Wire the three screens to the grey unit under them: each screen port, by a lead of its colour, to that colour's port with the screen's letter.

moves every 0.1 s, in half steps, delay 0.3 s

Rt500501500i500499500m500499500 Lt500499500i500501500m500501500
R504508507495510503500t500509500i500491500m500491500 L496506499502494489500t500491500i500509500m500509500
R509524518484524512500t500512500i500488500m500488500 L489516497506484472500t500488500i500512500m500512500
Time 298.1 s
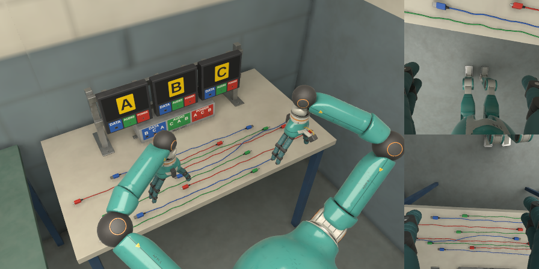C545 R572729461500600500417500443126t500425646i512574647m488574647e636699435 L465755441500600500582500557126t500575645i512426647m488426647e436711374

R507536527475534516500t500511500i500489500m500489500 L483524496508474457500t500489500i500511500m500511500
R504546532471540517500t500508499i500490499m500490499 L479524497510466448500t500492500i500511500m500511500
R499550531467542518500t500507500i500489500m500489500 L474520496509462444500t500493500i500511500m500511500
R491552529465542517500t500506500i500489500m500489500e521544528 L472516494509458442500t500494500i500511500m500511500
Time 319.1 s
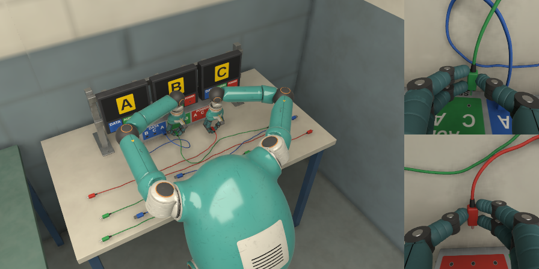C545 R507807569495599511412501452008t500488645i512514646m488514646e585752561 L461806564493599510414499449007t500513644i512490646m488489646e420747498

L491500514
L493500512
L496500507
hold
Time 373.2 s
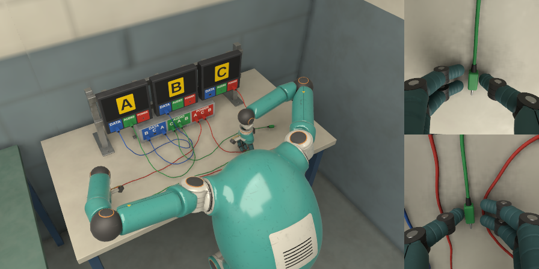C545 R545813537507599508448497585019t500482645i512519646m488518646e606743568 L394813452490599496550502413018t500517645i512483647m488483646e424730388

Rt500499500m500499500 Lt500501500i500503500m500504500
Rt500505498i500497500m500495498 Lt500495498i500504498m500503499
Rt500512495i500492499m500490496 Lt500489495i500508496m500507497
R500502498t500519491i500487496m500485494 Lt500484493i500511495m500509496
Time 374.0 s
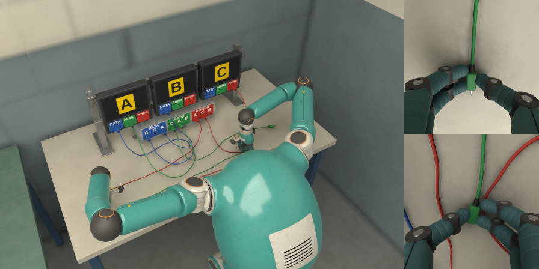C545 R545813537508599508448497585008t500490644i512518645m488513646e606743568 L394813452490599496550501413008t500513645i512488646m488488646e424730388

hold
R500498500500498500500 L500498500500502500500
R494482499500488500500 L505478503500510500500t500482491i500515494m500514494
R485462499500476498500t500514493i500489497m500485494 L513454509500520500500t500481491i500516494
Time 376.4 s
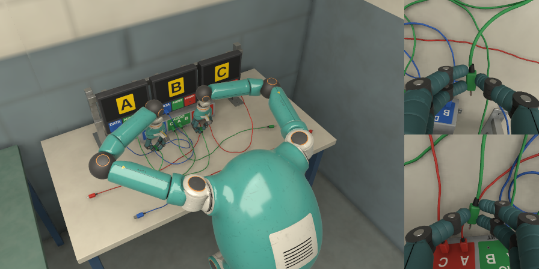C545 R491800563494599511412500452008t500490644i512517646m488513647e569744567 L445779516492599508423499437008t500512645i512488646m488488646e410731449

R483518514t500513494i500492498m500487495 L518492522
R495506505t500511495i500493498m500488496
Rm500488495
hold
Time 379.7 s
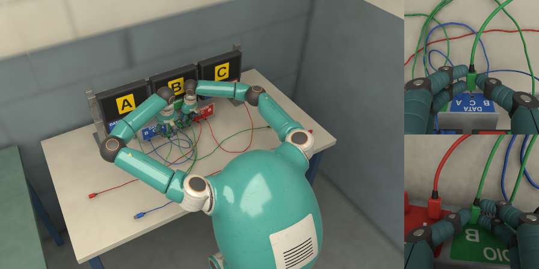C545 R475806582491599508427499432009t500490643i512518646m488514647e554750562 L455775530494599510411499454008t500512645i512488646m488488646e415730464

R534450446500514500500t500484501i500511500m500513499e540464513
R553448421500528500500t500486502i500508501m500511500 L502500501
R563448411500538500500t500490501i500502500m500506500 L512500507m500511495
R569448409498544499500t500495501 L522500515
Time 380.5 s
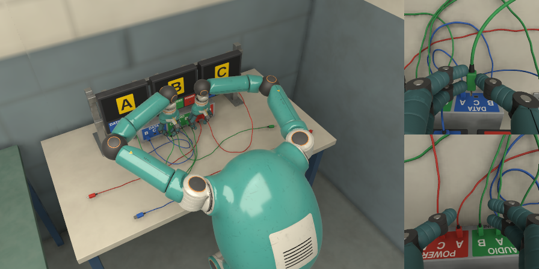C545 R492789558493599511409499458039t500472645i512528646m488528647e568739566 L458775532494599510411499454008t500512645i512488646m488488646e416730467

R626508519498548500500 L545496549
R625512525498548500500 L540500554502500500500
R623512526498546499500 L529500559
R623512524498546499500 L519500563
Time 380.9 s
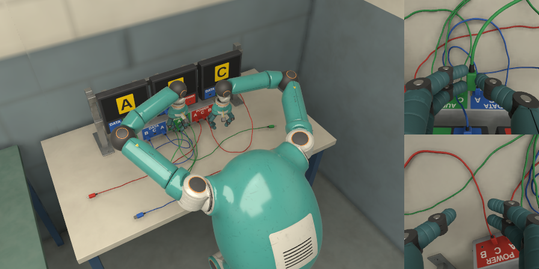C545 R518786554497599513400498492040t500471645i512528646m488528647e588734567 L468775540494599510411499454008t500512645i512488646m488488646e422729477

R623512526498546499500 L509502564
R623512526500546500500 L500504560
R623512526500546500500 L492502551
R623512526498548499500 L489502542e523498519
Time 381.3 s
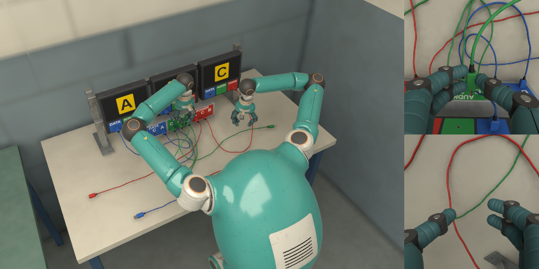C545 R545789560501599512404497528040t500471645i512528646m488528647e616735563 L473775553494599510411500454008t500512645i512488646m488488646e431729488

R623512526498548499500 L489502531
R623512526500546500500 L491500523
R619510525500546500500 L497500513
R610510523500544500500e549492420
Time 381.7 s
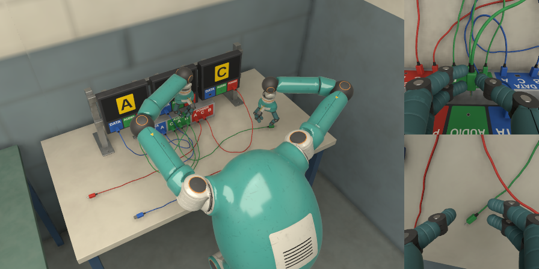C545 R573791566504599510420498560040t500471645i512528646m488528647e641734547 L472775564494599510411500454008t500512645i512488646m488488646e437730494

R589508520500536500500
R563504514500524500500
R532502507500512498500 L498500500
R509502502
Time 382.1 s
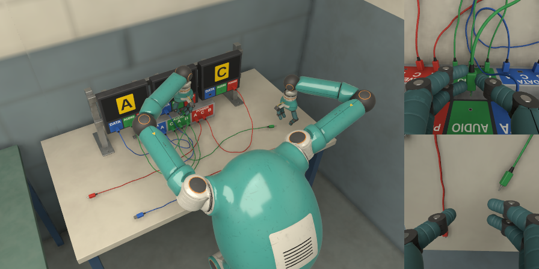C545 R598794571507599508445497583040t500471645i512528646m488528647e656731527 L471775566494599511411500454008t500512645i512488646m488488646e439731496

hold
hold
L498498507
L493498514498500499500
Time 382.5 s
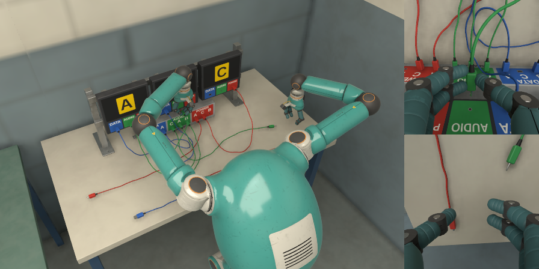C545 R604794572508599507452498588040t500471645i512528646m488528647e659730522 L471775566494599511411500454008t500512645i512488646m488488646e439731496

L489498521
L488500526
L489500521
L492500516
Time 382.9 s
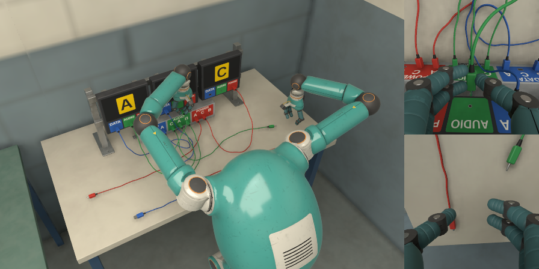C545 R604794572508599507452498588040t500471645i512528646m488528647e659730522 L470775569495599510411500454008t500512645i512488646m488488646e440731496

L493500514
L493502512
hold
L497500503m500512495
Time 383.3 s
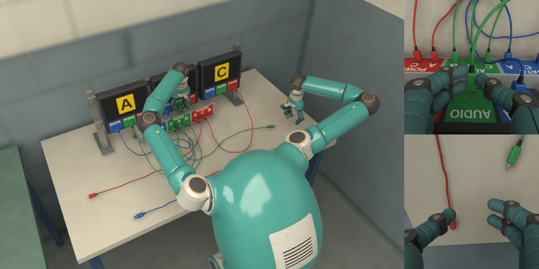C545 R604794572508599507452498587040t500471645i512528646m488528647e659730522 L467775573495599510411500454008t500512645i512488646m488488646e443732499

Lt500485493i500514494m500513494
Lt500483491i500516493m500515493
Lt500482491
L497502503t500477488i500520491m500519491
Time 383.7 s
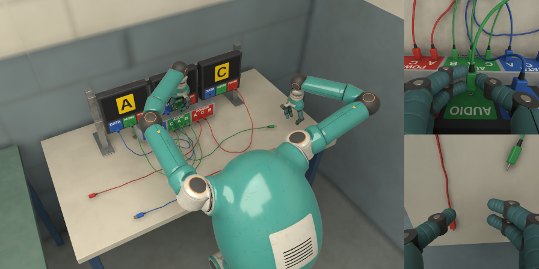C545 R604794572508599507452498587040t500471645i512528646m488528647e659730522 L467775574495599510411500454008t500512645i512488646m488488646e444732500

L494502508t500470481i500527486m500525486
L489502513t500469480i500528485m500526486
L485504516t500468480m500527486
L484504518
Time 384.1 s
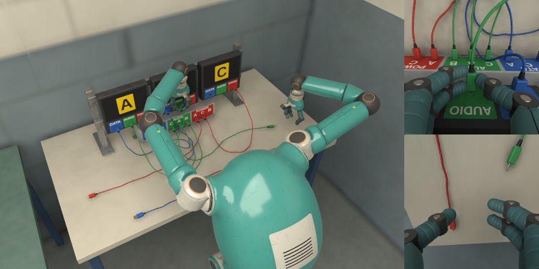C545 R604794572508599507452498587040t500471645i512528646m488528647e659730522 L467775574495599510411500454007t500512645i512488646m488488646e445732500

L482504519
L484506518
L483506516t500468479m500526486
hold
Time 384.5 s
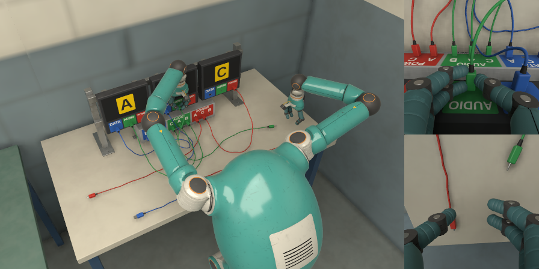C545 R605794572508599507452498587040t500471645i512528646m488528647e659730522 L466775576496599509411500455006t500511644i512488646m488488646e447732501

L483506516
hold
R501502506 L485506516t500476487i500520491m500519492
R511500512500502500500 L490504511t500493497i500506498m500506498
R523500519 L497500503t500501500i500499500m500499500
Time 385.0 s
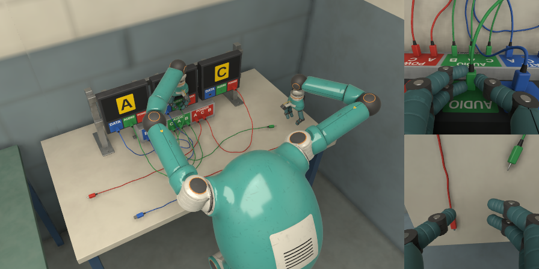C545 R605794572508599507452498587040t500471645i512528646m488528647e659730522 L466775576496600509411500455006t500511644i512488646m488488646e448733502

R533502525 L499500502t500502500i500498500m500498500
R542504527 L500496498t500503500i500497500m500497500
R550506529 L506480484t500504500i500496500m500496500e491480490
R551510531e504504493 L515468468500496502500t500514501i500486500m500486500
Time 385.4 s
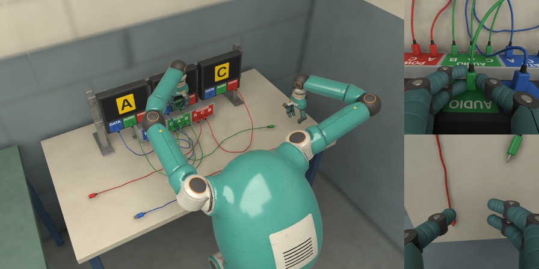C545 R608794575508599507452498588040t500471645i512528646m488528647e659730521 L466775576495599509411500455010t500513645i512486647m488486646e447732501

R545516526500500498500 L524476445500486500500i500488500
R534520521 L530494427500472500500m500491500
R524520513 L528502419500460500500t500505500m500496500
R514518509 L526508420500454498500
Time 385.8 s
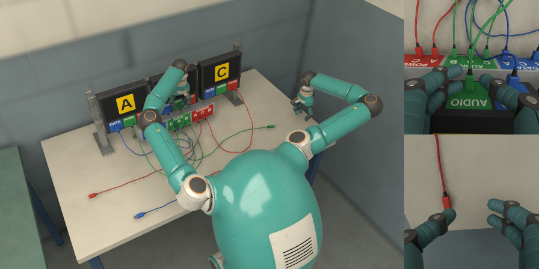C545 R619796581508599506452498588040t500471645i512528646m488528647e660730518 L468770571494599510412499452026t500522645i512478647m488479646e444729499

R507510504 L522512421500452498500e467488465
L514520421500452498500e466490463
L504528421500452498500e464498461
L498536422500452498500e464504461
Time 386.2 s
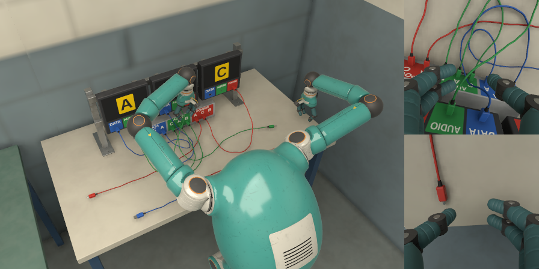C545 R624800584509599506452499588040t500471645i512528646m488528647e660730518 L474771554492599508431500428040t500529645i512472647m488472646e435727491

L492538426500452498500e466504461
L489540429500452498500
L487540429500452498500
L486542427498452499500
